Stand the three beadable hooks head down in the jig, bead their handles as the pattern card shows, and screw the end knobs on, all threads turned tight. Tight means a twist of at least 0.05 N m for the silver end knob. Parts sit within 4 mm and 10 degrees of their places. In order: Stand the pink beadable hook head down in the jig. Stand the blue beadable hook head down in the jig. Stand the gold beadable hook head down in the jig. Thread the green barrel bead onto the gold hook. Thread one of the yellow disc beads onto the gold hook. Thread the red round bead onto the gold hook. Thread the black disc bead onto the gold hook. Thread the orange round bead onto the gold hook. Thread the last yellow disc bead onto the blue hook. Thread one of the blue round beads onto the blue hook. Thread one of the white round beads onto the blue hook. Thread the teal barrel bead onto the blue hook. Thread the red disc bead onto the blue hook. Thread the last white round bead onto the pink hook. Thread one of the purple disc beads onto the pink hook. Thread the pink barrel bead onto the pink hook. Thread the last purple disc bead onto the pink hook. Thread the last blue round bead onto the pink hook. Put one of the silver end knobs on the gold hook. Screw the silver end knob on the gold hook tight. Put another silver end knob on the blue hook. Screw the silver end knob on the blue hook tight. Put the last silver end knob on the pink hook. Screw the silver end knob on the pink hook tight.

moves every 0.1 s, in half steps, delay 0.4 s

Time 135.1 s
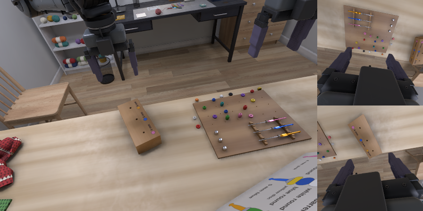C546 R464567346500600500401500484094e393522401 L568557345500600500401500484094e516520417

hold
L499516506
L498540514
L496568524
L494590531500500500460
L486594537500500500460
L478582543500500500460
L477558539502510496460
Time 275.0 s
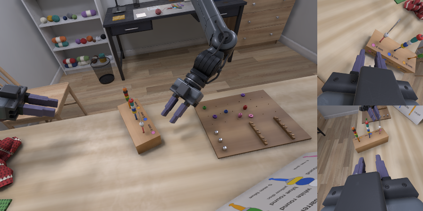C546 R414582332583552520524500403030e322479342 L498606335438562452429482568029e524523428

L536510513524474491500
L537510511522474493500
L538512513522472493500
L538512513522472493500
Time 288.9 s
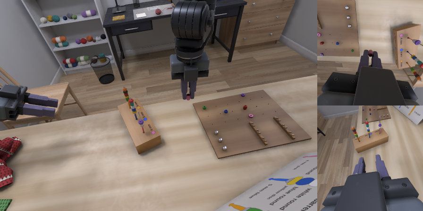C546 R414582332583552520524500403030e322479342 L512586340500600500400500497012e505524427

L409506478501494502500
L428506483500496500500
L448504490
L473504496
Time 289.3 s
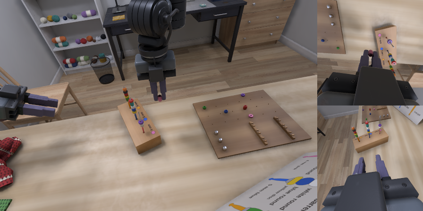C546 R413582332583552520524500403030e322479342 L491581335500600500400500493012e507525423

hold
hold
hold
L500512500
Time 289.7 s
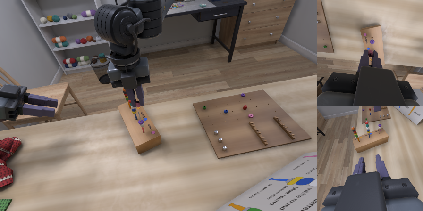C546 R413582332583552520524500403030e322479342 L477583332501600500400501491012e509526415

L502522499500498500500
L502526499
L500526500
L498536501
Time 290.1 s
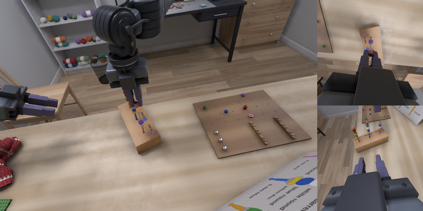C546 R413582332583552520524500403030e322479342 L476583332500600500400500491012e509526415

L498546501
L498546501
L498536501498500501517
L498520501
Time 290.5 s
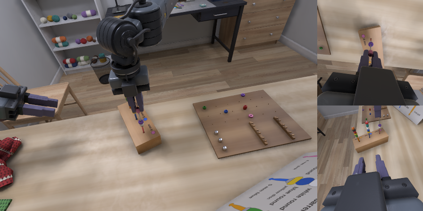C546 R413582332583552520524500403030e322479342 L476589332500600500401500490012e511526413

L500508500
hold
hold
hold
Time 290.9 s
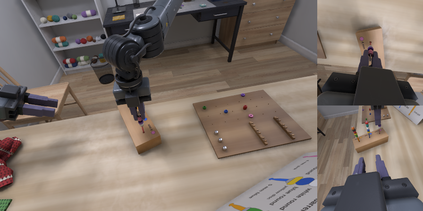C546 R413582332583552520524500403030e322479342 L476598332500600500401500490012e515526411

hold
hold
L500472500
L501444502
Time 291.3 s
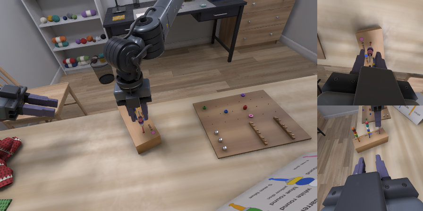C546 R413582332583552520524500403030e322479342 L476599332500600500401500490029e515526411

L513426507
L534424517502498499500
L565452530502496499500
L589488541502494499500
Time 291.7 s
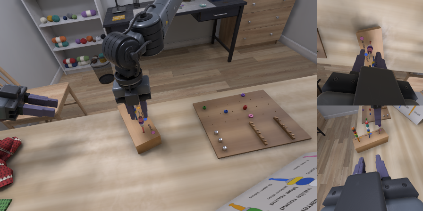C546 R414582332583552520524500403030e322479342 L476594332500600499401500490029e515526411

L599512547502494499500
L597522545500494500500
L597528545500494500500
L595534545499494498500
